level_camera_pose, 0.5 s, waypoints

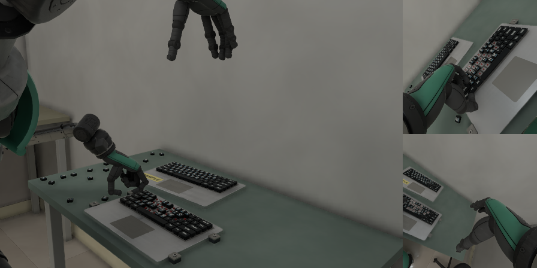R -9 46 745, 0 100 0, 72 0 69, 96, tips 15 -12 123, 21 106 124, 4 106 125, -13 107 122, -28 104 102. L -196 457 999, -2 100 -7, -91 -5 -41, 17, tips 17 -23 106, 17 -68 107, 6 -44 73, -10 -40 65, -21 -39 58. Base. Camera 500, 1 26 96, 100 -2 0
R498512436500600500572500569096t500500500i500500500m500500500r500500500l500500500 L451614500498600493409495459017t500500500i500500500m500500500r500500500l500500500 B500500500

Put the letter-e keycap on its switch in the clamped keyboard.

L432621516501600501401501484017i500499500m500500502r500500502l500500501
